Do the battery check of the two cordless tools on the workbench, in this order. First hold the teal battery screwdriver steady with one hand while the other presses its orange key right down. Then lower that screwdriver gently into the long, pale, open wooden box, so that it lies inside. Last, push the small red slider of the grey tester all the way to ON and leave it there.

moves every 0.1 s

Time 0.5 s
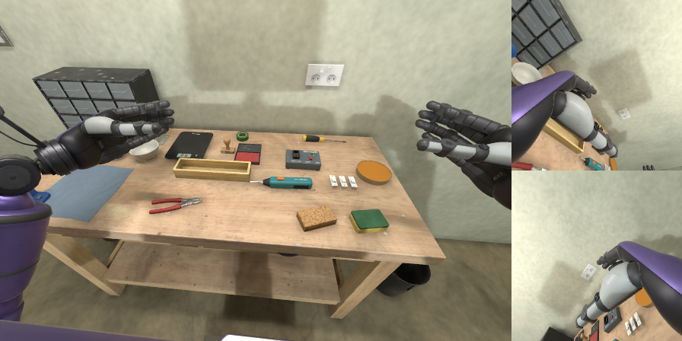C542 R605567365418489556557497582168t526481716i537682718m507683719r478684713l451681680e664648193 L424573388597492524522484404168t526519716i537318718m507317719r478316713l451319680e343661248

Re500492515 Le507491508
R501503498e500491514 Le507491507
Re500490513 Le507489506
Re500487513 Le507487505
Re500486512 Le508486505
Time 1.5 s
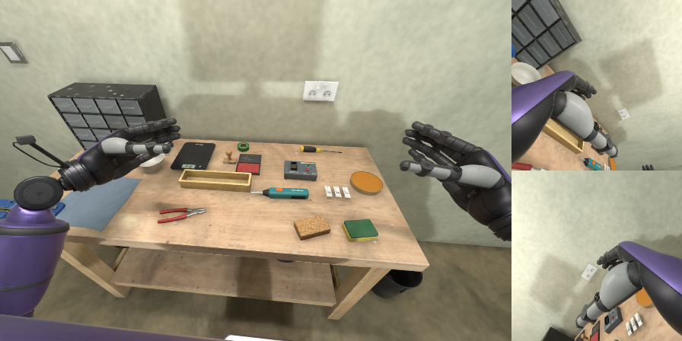C542 R605586368418489556556496582168t526481716i537682718m507683719r478684713l451681680e664647185 L424591391597492524522485404168t526519716i537318718m507317719r478316713l451319680e349666238

Re503481514 Le508482507
Re504481516 Le508482508
Re505481516 Le507482508
Re505481517 Le507482509
Re506480518 Le507482510
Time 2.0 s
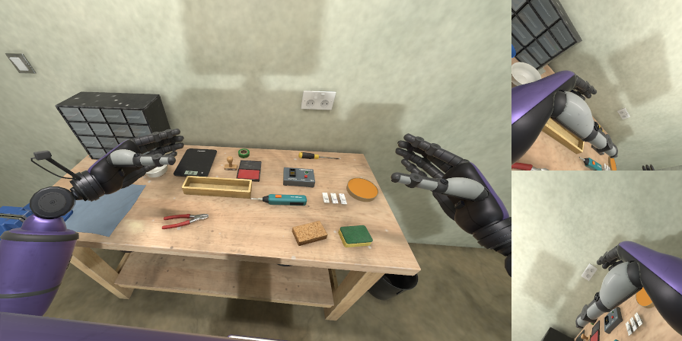C542 R605597369418489556557496582168t526481716i537682718m507683719r478684713l451681680e667642181 L425603392597492524522484404168t526519716i537318718m507317719r478316713l451319680e353668233

Re506480519 Le507482511
Re508479520 Le508482512
Re509478521 Le508482512
R501501497e509478522 Le507482513
Re509480523 Le507483514
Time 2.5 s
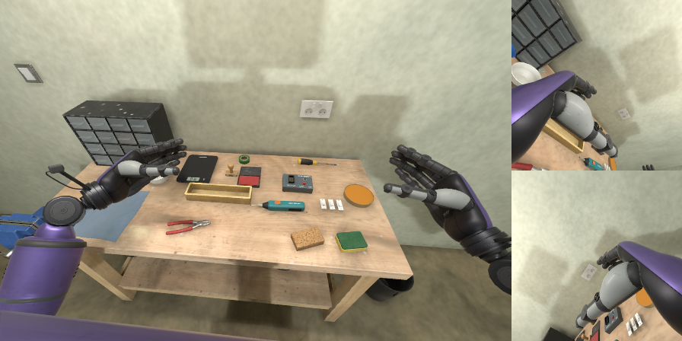C542 R605608370418488556557496582168t526481716i537682718m507683719r478684713l451681680e673635179 L425614393597492524522484404168t526519716i537318718m507317719r478316713l451319680e356670228

Re506487524 L499500498e506486516
R502501498e505492525 Le504489518
Re503497525 Le503492520
Re502501525 L500500499
hold
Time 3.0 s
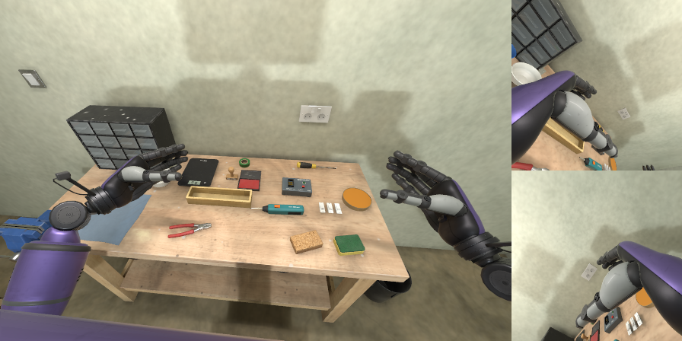C542 R605614370418489556557497582168t526481716i537682718m507683719r478684713l451681680e677630180 L425619393597492524522484404168t526519716i537318718m507317719r478316713l451319680e358670225

Re497510524
hold
hold
hold
L499500498
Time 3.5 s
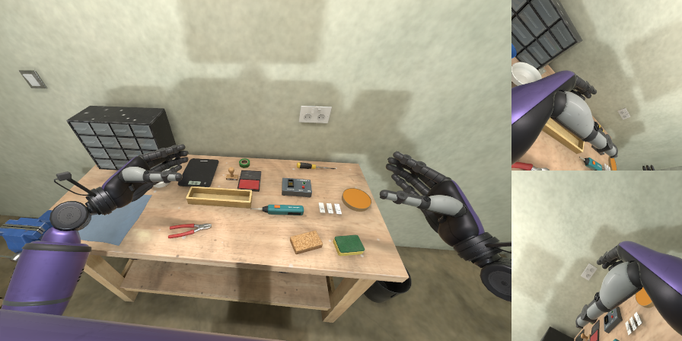C542 R605614370418489556556497582168t526481716i537682718m507683719r478684713l451681680e677630180 L425620393597492524522484404168t526519716i537318718m507317719r478316713l451319680e358670225

hold
Ri499500500m500498500
Ri497500500m500474499r500486502l500497501
Ri493500500m500429477r500435492l503465511
Ri492500499m502406438r503393446l509411496
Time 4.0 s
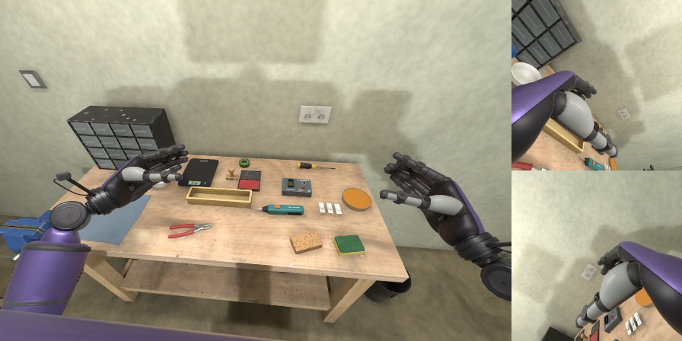C542 R605614370418489556556497583148t526482716i532682718m507629707r478639711l453658688e677630180 L425620393597492524522484404168t526519716i537318718m507317719r478316713l451319680e358670225

Ri493500499m504426418r504409412l513393449
Rm503467438r504457417l509430417
Rl503477434
Rm501499492l500500474
Rr500500496l501502493
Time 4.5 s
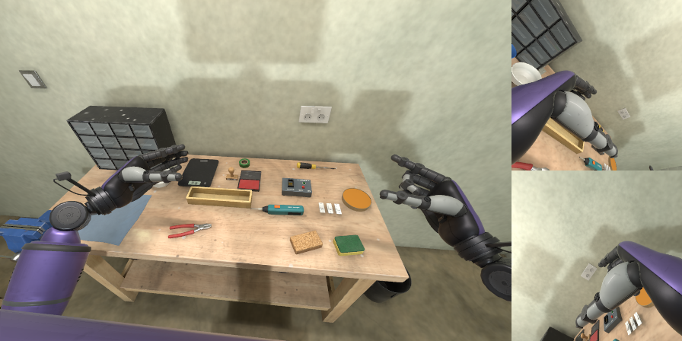C542 R605614370418489556556497582119t526481716i527677719m511577631r483570618l462566609e677630180 L425620393597492524522484404168t526519716i537318718m507317719r478316713l451319680e358670225

Rl501502495
Lt525485504i501490496m500496500r500499500
Lt579438496i504469485m500476496r499488497l499498499
Lt603386466i507445465m500453487r497469488l494493496
Lt571352431i508445460m501436472r493445470l487480485
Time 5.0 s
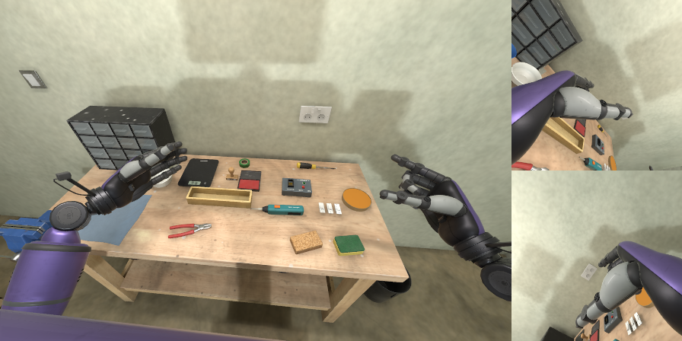C542 R605614370418489556556497582119t526481716i527677719m511576630r483570616l463568604e677630180 L425620393597492524523484404129t624435700i542279699m507280711r476293705l447315677e358670225

Lt501362419i507457462m501443466r493449467l482469472
Lt466413447i504480479m501469478r495474480l486477478
Lt470464479m500489490r498490490
Lt488496501i495512512m499509507r499498498
Lt495521516i485557539m498564534r501532522l499504503
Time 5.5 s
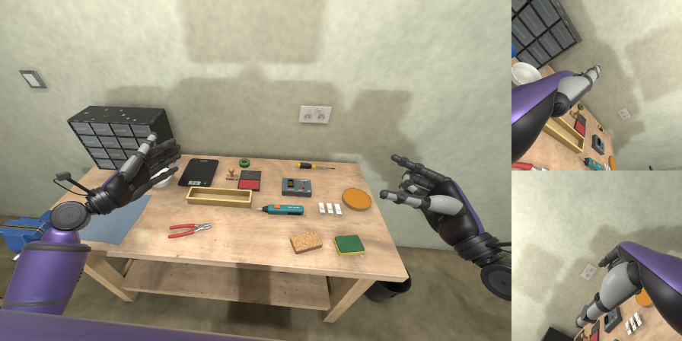C542 R605614370418489556556497582119t526481716i527677719m511576630r483570616l463568604e677630180 L425620393597492524522484404046t603325636i543263685m507243689r470253677l432292658e358670225

Lt483545522i483614546m500651514r506613531l508563526
Lt463567513i490633527m503666451r511665476l523624499
Lt443576492i499601503m505611414r511633417l527627446
Lt457552488m503536434r506560412l511572426
Lt477529493i501514496m501505477l509516448
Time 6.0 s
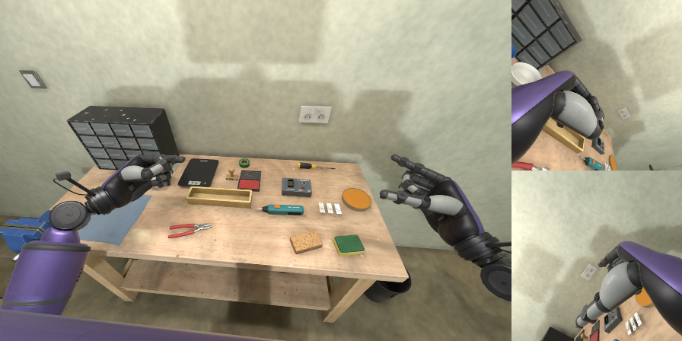C542 R605614370418489556556497583119t526481716i527677719m511576630r483570616l463568604e677630180 L425620393597493524522484404000t545417645i530409720m511423634r482430622l458433616e357670225

Lt490506496i501508498m500501494r500500488l506500486
Lt496503497i500503499l502499493
Lt495503496i500504499
Rt500501500i500499500 Li499500500m500500499
R498503499500499499500t500509501i500491500 L502502499501500501500i500502500
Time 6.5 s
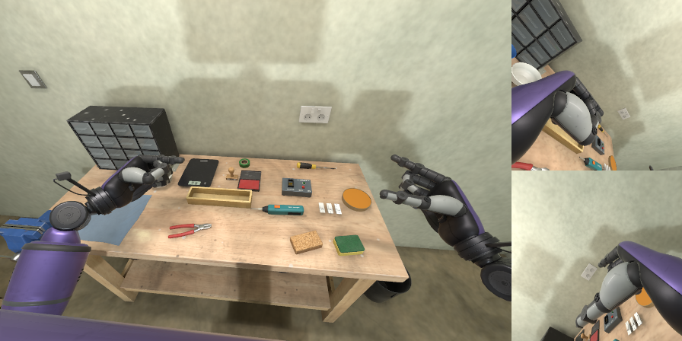C542 R605614370418489556556497583116t527482716i527674720m511576630r483570616l463568604e677630180 L425620393597492524522484404000t537422640i530415718m511424630r482430616l461432605e358670225

R494505501499498497500t500514501i500489500 L508504499503501503500
R489509503498497494500t500516501 L516508499506503505500
R482512505497496491500t500513500i500491499 L522512499508504507500
R477515508496495488500t500513500i500489500 L528515499510505510500
R473517510495494487500t500513500i500488500 L532516499511505511500
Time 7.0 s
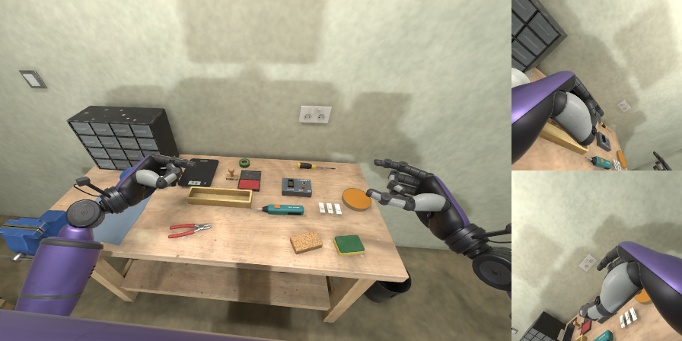C542 R595621374413504549549493587085t527505717i527656719m511576630r483570616l463568604e680629187 L436626393599503516516501401000t536422640i530416718m511424630r482430616l461432605e359670229

R471518511495493486500t500513500i500488500e500514553 L535516499512505512500
R470519511494493485500t500512500i500488500e499513556 L536517499512506512500
R469519510494493484500t500511500i500488500e498512558 L536517498512506512500
R469519511494493484500t500510500i500488500e495513560 L535517498512505512500
R468519511495493485500t500510500i500488500e494512563 L536517498512505513500
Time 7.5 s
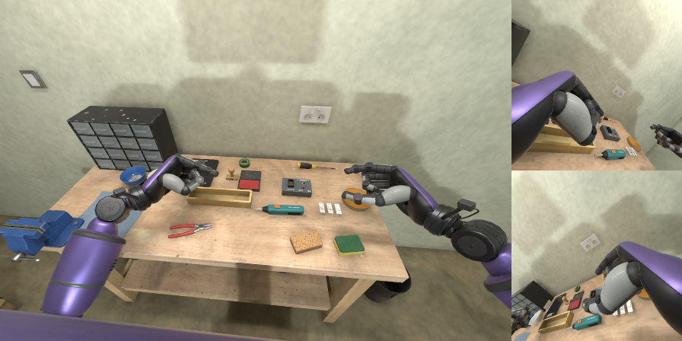C542 R578633380411531534533492594057t527523718i527637719m511576630r483570616l463568604e681632205 L456636393597522508502526403000t536422640i530416718m511424630r482430616l461432605e363671237

R468518511495493485500t500510500i500489500 L537516498512505513500
R468519512495494484500t500509500i500495500 L537517498512506512500
R467518512495494484500t500499500 L536516498512506512500
R466518512495493485500t500506499i500490498m500500497r500501497l500500498 L536516498512505512500e516499537
R466518512496493485500t499502500i499499500m499500500r500501500l501500500 L537516498512505513500e518499536
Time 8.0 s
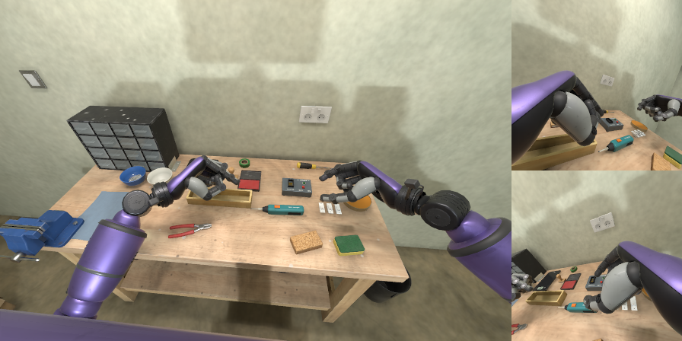C542 R560645386419556518517494598042t527533717i527625719m511576629r483570614l463568603e678635230 L475646392590542505484545412000t536422640i530416718m511424630r482430616l461432605e366672247

R466519512496493485500t500501500 L538517497512506512500
R465519512496493485500t501511499i501493499m500500498r500500498l501500498 L538516497513506512500
R465520512496494486500t500502500i500501500m500500501r500500501l500500501 L537517497513505512500
R465522510497494488500m500500501r500500501l500500501 L537517497512505512500
R470525506498496491500 L535515496512505511500
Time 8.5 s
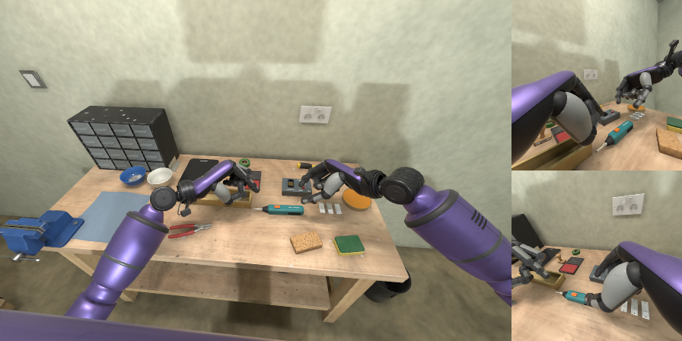C542 R543658392433575502504500600039t526537717i527628719m511576630r483570616l463568605e667637257 L495656392579560507462558428000t536422640i530416718m511424630r482430616l461432605e371671257

R476527503500498495500 L531513497511504510500
R482525500501500498500 L524511497508503508500
R488519498 L517507497506502505500
R493511498 L509504498503501503500
L502502498
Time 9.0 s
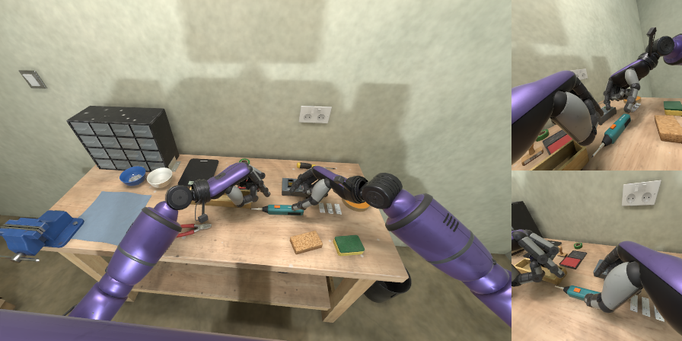C542 R536668393436577502503500600040t526536717i527628719m511576630r483570616l463568605e659642260 L504660391572568511452560436000t536422640i530416718m511424630r482430616l461432605e374670263

hold
hold
hold
hold
R499501498
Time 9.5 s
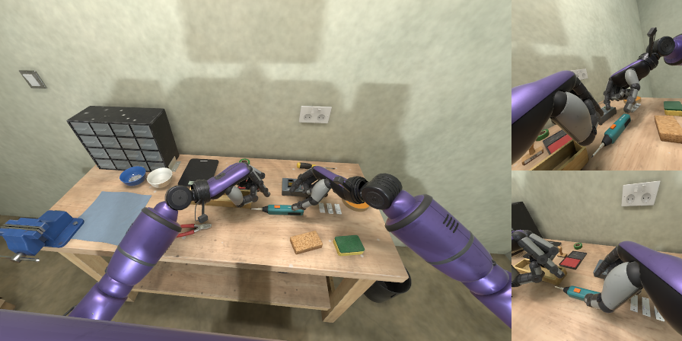C542 R536668393436577502503500600040t526536717i527628719m511576630r483570616l463568605e659642260 L504660391572568511452561436000t536422640i530416718m511424630r482430616l461432605e374671263

R499502497 L500501497
hold
hold
hold
R500506495t500508500i500496500 L503504498
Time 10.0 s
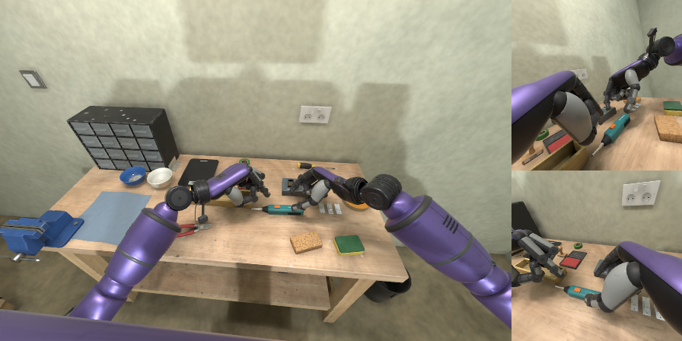C542 R536668392436577502503500600040t526536717i527628719m511576630r483570616l463568605e659642260 L504660391573568511453561436000t536422640i530416718m511424630r482430616l461432605e374671262

R501513491 L506507498
R500520489500501500500t500508500i500496500 L508509497
R500523491t500506500i500496500 L508509497501500500500
R498521494t500506500i500496500 L508510498e517500514
R499517497i499496500 L509511498
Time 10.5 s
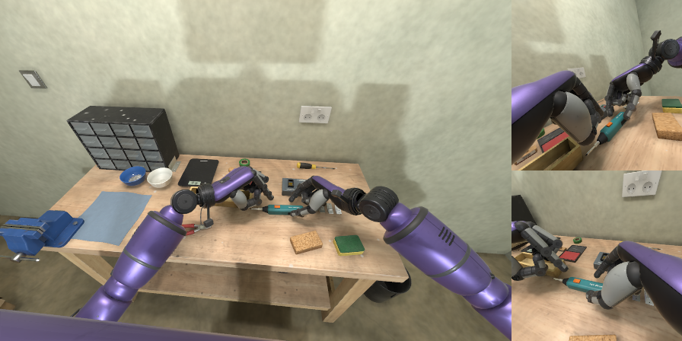C542 R536678389436576503504500600025t526548717i527623719m511576630r483570616l463568605e659646254 L509665391573568511452561437000t536422640i530416718m511424630r482430616l461432605e377672261

R500509499t500503500i499496500 L511512497
Rt500503500i499495500 L510512497
Ri500495500 L509510497
Rt500502501i500494500 L508509497
Rt500503501i500494500 L507508498
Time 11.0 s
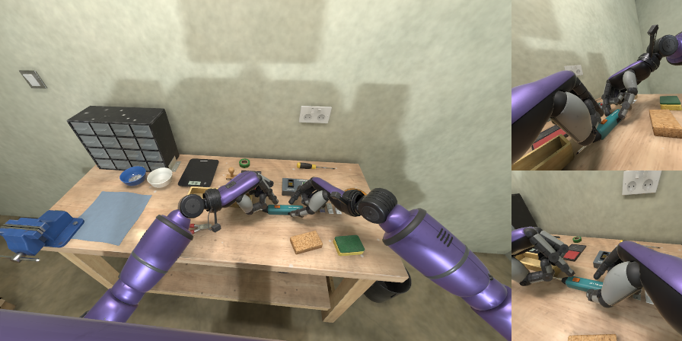C542 R536679389436577503504500600019t526551718i527617720m511576630r483570616l463568605e658646254 L514671390573568511452561437000t536422640i530416718m511424630r482430616l461432605e381673260

Rt500504500i500494500 L505507498
Rt500500499i501494500m499500500
R499501498t500506498i500494498r500500499l501500499
Rt501518495i501483495m500500495r500501495l500501496 L500500499
Rt503530491i503474491m501499494r500500495l501501495
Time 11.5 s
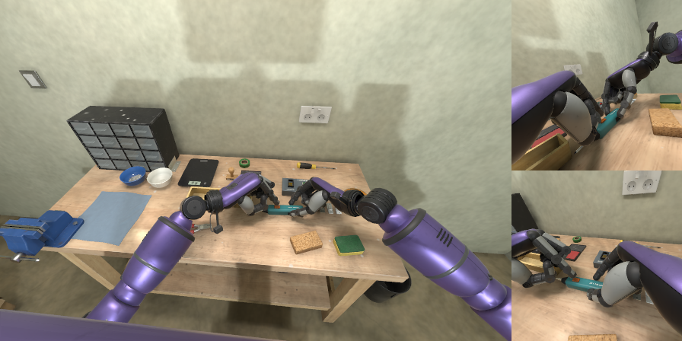C542 R536679389436577503504500600014t526554717i527612719m511576628r483571613l463569602e658646254 L515672390573568511452561437000t536422640i530416718m511424630r482430616l461432605e382673260

Rt503533490i504470490m501499494r500500495l501501495 L501501498
Rm500500494r500500495l501501496 L502505499
Rm500500494r500501495l501501496 L502510499
Rm500500495r500501495l501501496 L502512499
Rm500500495r499501495l500501496 L501510499
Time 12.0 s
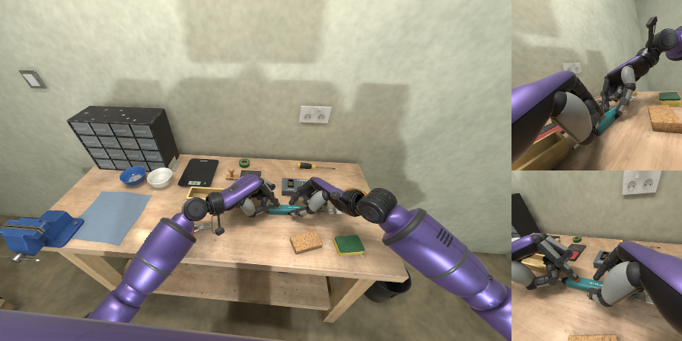C542 R536679389436577503504500600013t526555717i526612719m512576619r483571605l463571595e658646254 L516675390573568511452561437000t536422640i530416718m511424630r482430616l461432605e383673259

Rm500500495r499501495l500501496 L501507498500500500500
Rm500500495r499501495l500501496 L500507498
Rm500501495r500501496l500501496 L500508499
Rr500502497l500501497 L500508499
Rm500502497r500502498l500501498 L500508498
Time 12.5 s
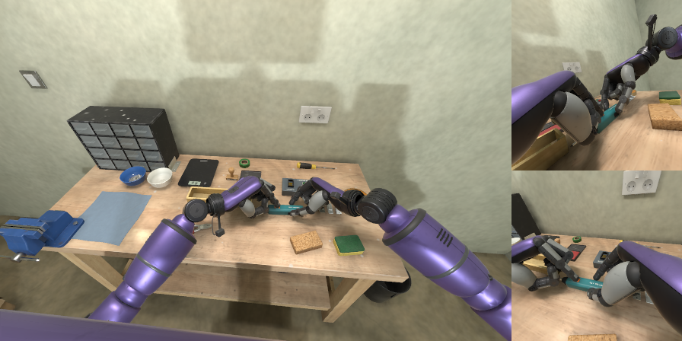C542 R536679389436577503504500600014t526555717i526612719m512577611r483573599l462573589e658646254 L516677390573568511453561437000t536422640i530415718m511424630r482430616l461432605e383673259

hold
Rr499503499
hold
Li500502499
hold
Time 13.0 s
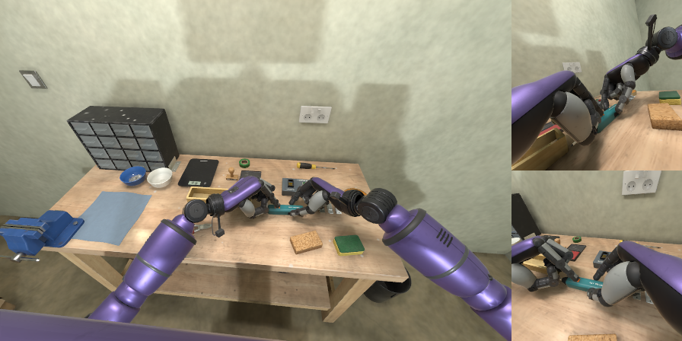C542 R536679389436577503504500600014t526555717i526612719m512578610r482576598l461573589e658646254 L516677390573568511453561437000t536422640i530415718m511424630r482430616l461432605e382674259

Li500503499
Li500501500
hold
Li501503499
L500506499i501504499
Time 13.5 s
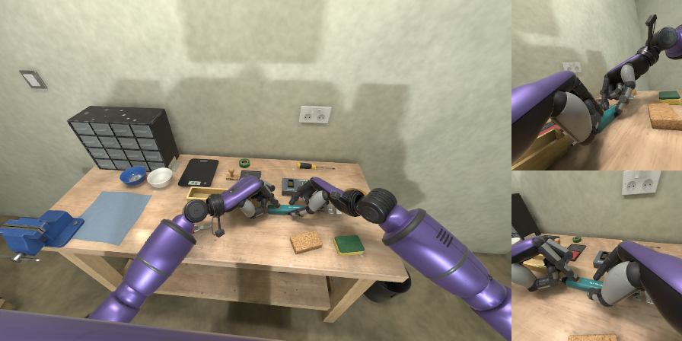C542 R536679389436577503504500600014t526555717i526612719m512578610r482576598l461573589e658646254 L515677390573568511453561437000t536422640i530415718m511424630r482430616l461432605e382674259

L498500500500502502500
R499500499 L495490500501504504500i500503499
R500493499 L489475502502506505500
R500484499 L484462503503507506500e491482549
R500473499 L478453506504510507500i500499500e486475557
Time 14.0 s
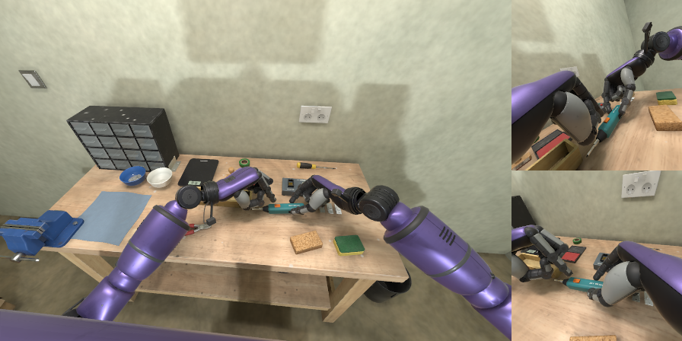C542 R536675389436577503504500600014t525555717i526612719m512578610r482576598l461573589e658645254 L510665391568573507443560444000t536422640i530418717m511424630r482430616l461432605e377670267

R499466498 L472454507505512508500e482469562
R499459500 L460463511505513509500i500498501e478464560
R495458500 L451477512505513509500
R482464504 L446486514504512508500
R466475507499500501500e470500544 L445493515504512508500
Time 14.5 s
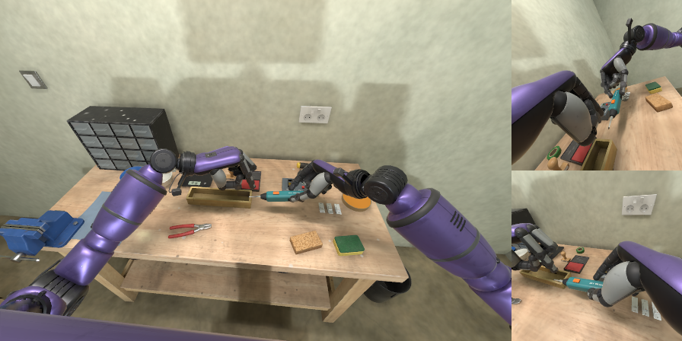C542 R531655390436577503505500600014t525555717i526612719m512578610r482576598l461573589e658642263 L487652397557582502424554464000t536423640i530416718m511424630r482430616l461432605e360655287

R454490510 L444496515503512508500
R449500512 L444496514503512508500
R448505511501500501500 L444495514504511508500
R448505511502501502500 L445495513504511509500
R448505511502502502500 L445495513504511510500
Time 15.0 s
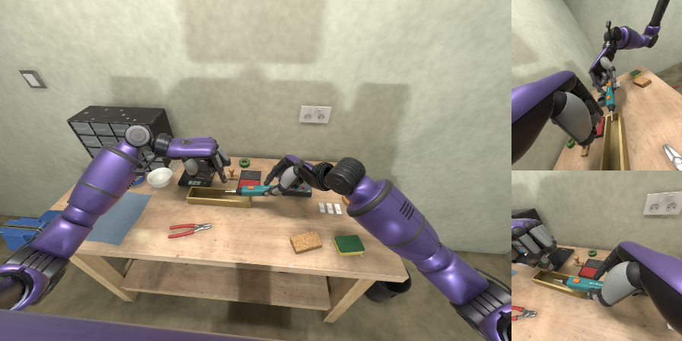C542 R505656397435576503505501600014t525555717i526612719m512578610r482576598l461573589e637647279 L457650404545589500412545486000t536423640i530416718m511424630r482430616l461432605e348641298

R448505512e450507526 L446495513504511510500
R448506511501502502500e450504525 L450496512503510509500
R449505511e451503522 L457497510502509508500
R454504509502502502500e454502519 L468498507502506507500
R461504508e460500516 L479498504501504505500
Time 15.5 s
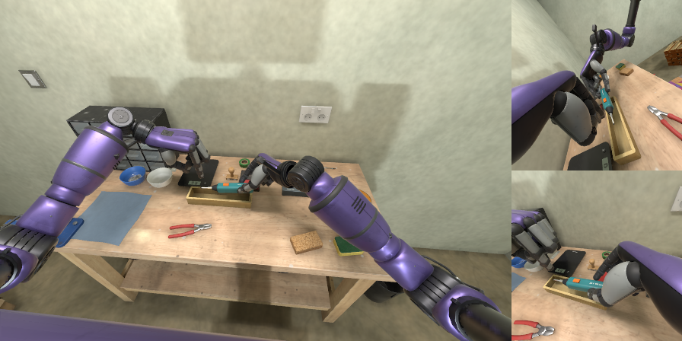C542 R479659403434575503506502600014t525555717i526612719m512578610r482576598l461573589e614650288 L435649409535594499406535503000t536423640i530416718m511424630r482430616l461432605e341628305

R472503505e470499512 L490499501
R482501504502502501500e479498510
R492500501e488497507
R498500499e493497505
Re496496505
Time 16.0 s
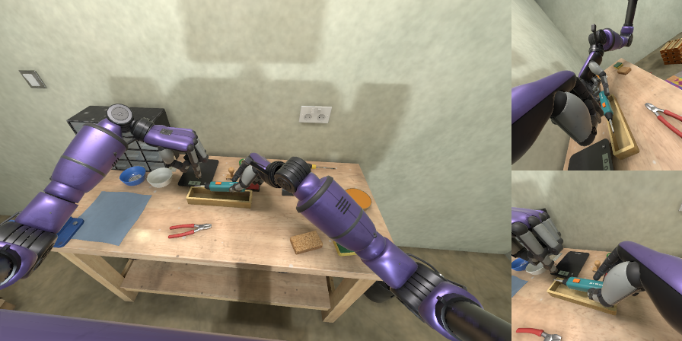C542 R472660406434575505508500600014t525555717i526612719m512578610r482576598l461573589e605651290 L433649410533595498406533504000t536423640i530416718m511424630r482430616l461432605e341627307

Rt505531490
L499500500501500500500
R499500498500500501500
R498502498500500500500 L499504499
R497505498500501498500 L499511499
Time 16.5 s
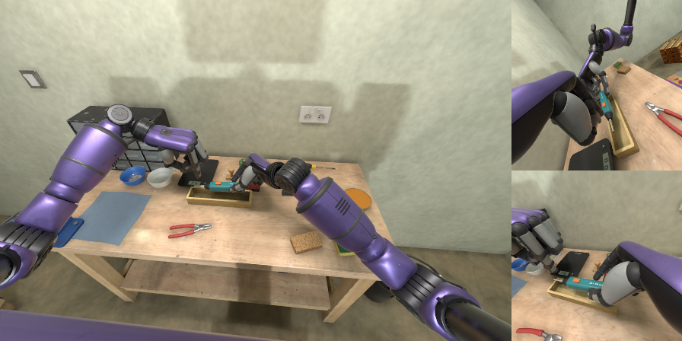C542 R472660406434575505508500600014t525555717i526612719m512578610r482576598l461573589e605651290 L433650410532595499405532504000t536423640i530416718m511424630r482430616l461432605e341627307

R495509499499501495500 L499521499
R494513499498500493500 L498531499
R494515499498500492500 L498538499
R496516499498500493500 L499541499
R498515498499500495500 L499538499
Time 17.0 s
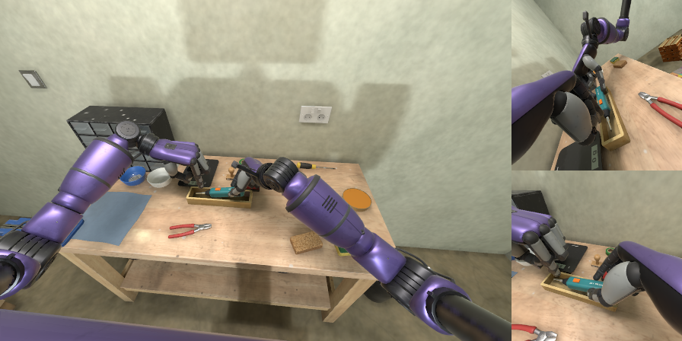C542 R470669406444583503510503599014t526555717i526612719m512578610r482576598l461573589e600649294 L432667410533594498406533504000t536423640i530416718m511424630r482430616l461432605e343632303

R500513498 L499533499
R500510498500500499500e495494508 L500526499
R500507498e496494509 L500520498
R500504499e495494508 L500516498
Re495494507 L499510499
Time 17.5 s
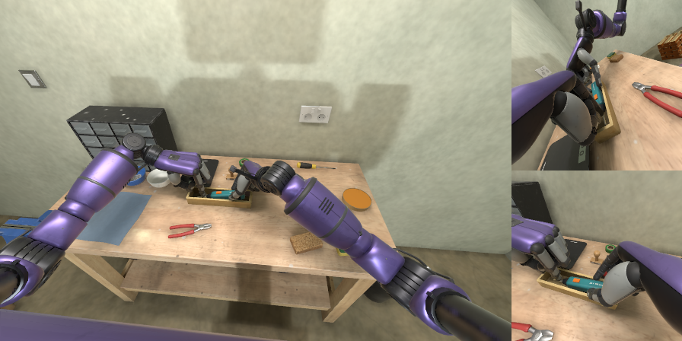C542 R470673406445584503510503599014t526555717i526612719m512578610r482576598l461573589e600649293 L432679410533594498406533504000t536423640i530416718m511424630r482430616l461432605e345636301

L500506500
R500500498 Li500501500
hold
Li499500500
hold
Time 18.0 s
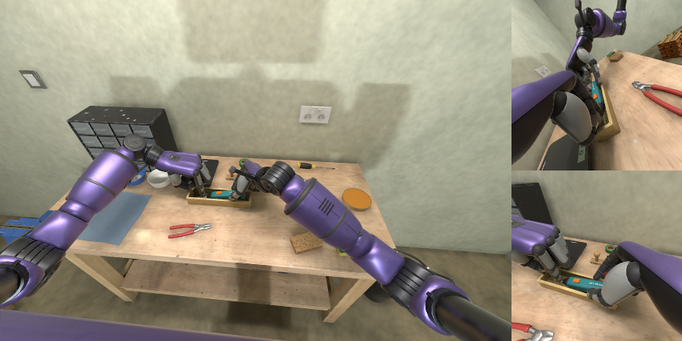C542 R470673406445584503510502599014t526555717i526612719m512578610r482576598l461573589e600649293 L432680410533594499406533504000t536423640i530417718m511424630r482430616l461432605e345636301

R499501498500500500500t502516496i502485496
Rt499500500i500499500l500500501
Rt500499500i500501500l500500501 Li499499500
Rt500498500i500503500l501500500
Rt500497500i500503500l501500500
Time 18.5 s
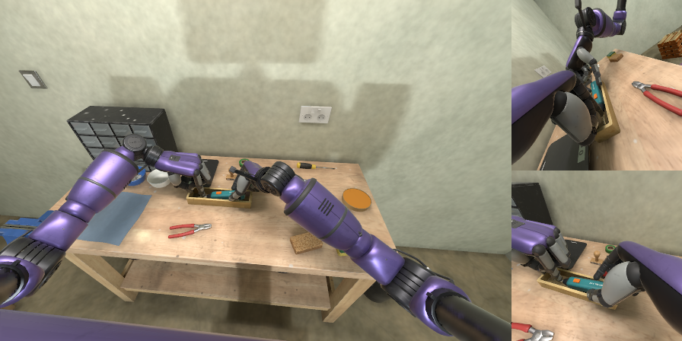C542 R470673406445584504510502599019t525552718i526615719m512578610r482576598l461573589e600650293 L432680410533595499406533504000t536423640i530418717m511424630r482430616l461432605e345636301

R500501499t501491500i500508500m500499503r500499503l501499502 L499502499i499498501
Rt501490500m500495507r500496510l502495505 Li499497501
Rt501493500i500504500m499498515r500498506l501498505
Rm499500514r501495507l501498509
Rm500500506r501497506l500499507
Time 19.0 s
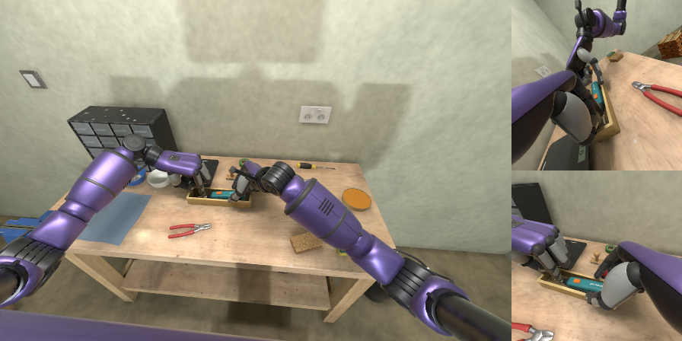C542 R470673406445584503510502599030t526542718i526622720m511575625r483571607l462569598e600650293 L432680410533594499406533504000t536423640i530416718m511424630r482430616l461432605e345636301

Rm500500504r501497506l500500505
Rm500501504r500500504l501500503
Rm500501504r499500503l501500503
Rm500501503r499501503 L500503499
Rl501499502 L501502499
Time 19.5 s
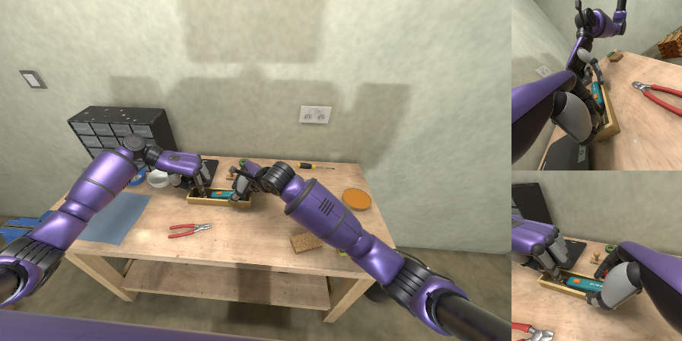C542 R470673406445584503510502599031t526542718i526622720m511576629r483570614l462569603e600650293 L432679410533594499406533504000t536423640i530416718m511424630r482430616l461432605e345636301

Rr500501502 L501501499
R499497499 L501500499
R499489499
R500477499 L500501499i500501500
R502467499 L500500499
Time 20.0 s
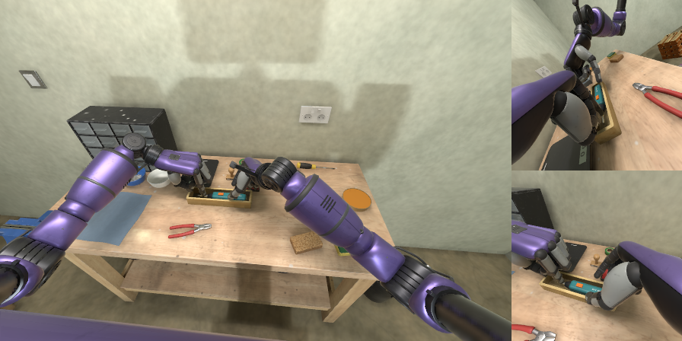C542 R470666406445583504510502599031t526542718i526622720m511576630r483570616l463568604e599649294 L433678410533595499406533504000t536423640i530415718m511424630r482430616l461432605e345636301

R512464499503500498500e504483518 L501498499
R526468499507501498500e517488510 L500495500
R540479501510502498500e529495498 L500491500500499499500
R549492501511502498500e537502487 L500486499500497499500
R553501502513503497500e541505479 L499480499500495498500
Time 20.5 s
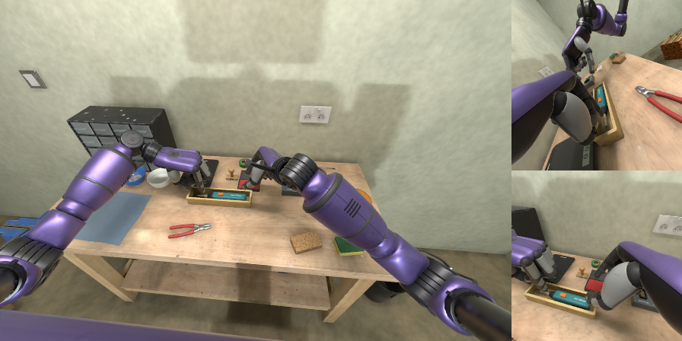C542 R489654408449584520515485598031t526542718i526622720m511576630r483570616l463568604e612647293 L433673410533594499406533501000t536423640i530417718m511424630r482430616l461432605e344635301

R555505502513503497500e541506475 L497472498500493496500
R555504502513503498500e539505473 L494465497499490494500
R555504502513503498500e537503471 L490465494498488492500
R554506502514504497500e534503470 L485470492498487491500
R555506502514504497500e530503470 L479477490498487490500
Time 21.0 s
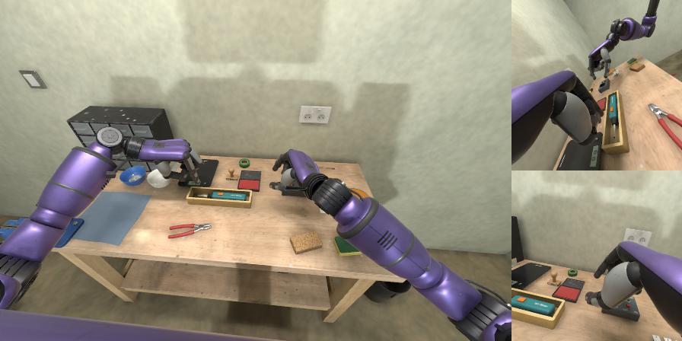C542 R519654411455578544519460590031t526542718i526622720m511576630r483570616l463568604e635651274 L429656408543590505412543482000t536423640i530417718m511424630r482430616l461432605e336636291

R554510501513504498500e526504469 L476484487498486490500
R555512503512504498500e522503469 L473488487498486490500
R551516502511504498500e515504472 L473489486498486490500
R545517502509504498500e508505476 L473489486497486490500
R535517501507503499500e500506485 L474490486497486490500
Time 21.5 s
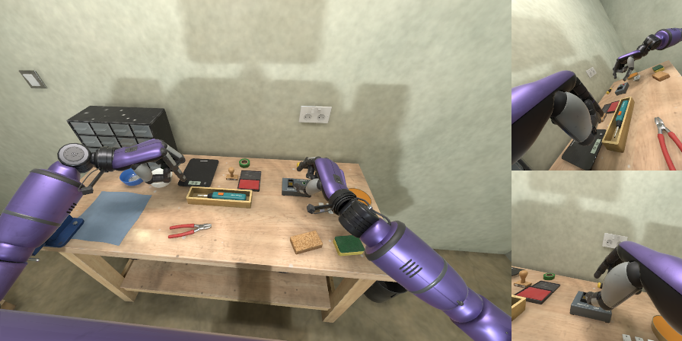C542 R545659414459569560521443579031t526542718i526622720m511576630r483570616l463568604e649654252 L417647402555582516429556458000t536423640i530417718m511424630r482430616l461432605e326642268

R524513501505503499500e495505494 L474489486497486490500
R515510500e492504503 L476491486497488492500
Re490503511 L479492488497490493500
L484495491498492494500
L489498493498495496500
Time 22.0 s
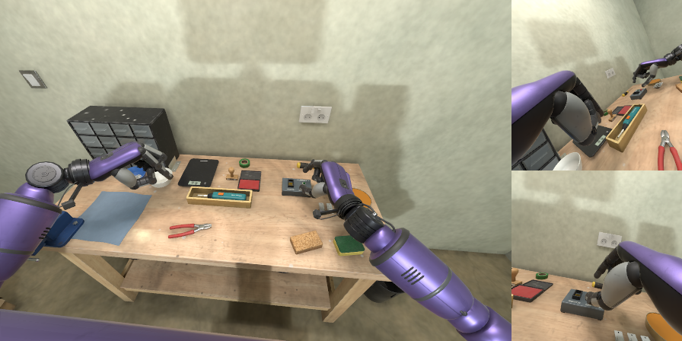C542 R550662415461567563523440577031t526542718i526622720m511576630r483570616l463568604e650655246 L407641397561575526448563443000t536423640i530417718m511424630r482430616l461432605e323646247

L494500496499497498500
R500501499501500500500
L500502498
R500502498
hold
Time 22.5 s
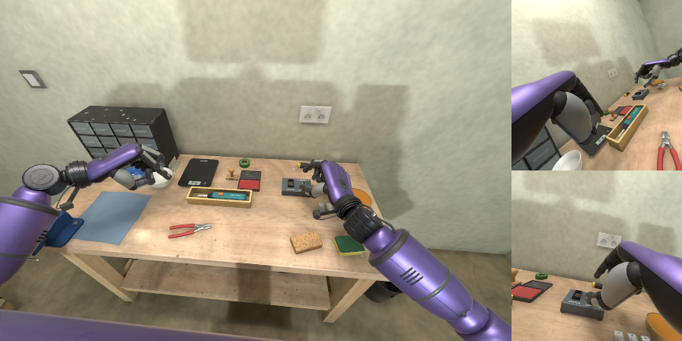C542 R550662415461566564523440577031t526542718i526622720m511576630r483570616l463568604e649656245 L406641397561574527449563442000t536423640i530417718m511424630r482430616l461432605e323646244

hold
Rt501501500i500501500
Rt526510500i500520501m499503506r500500502
Rt569542487i502558494m497520556r499500530l500498507
Rt587576461i508599473m493594590r493547585l494513551
Rt562601433i515596460m494671551r487638580l478573577
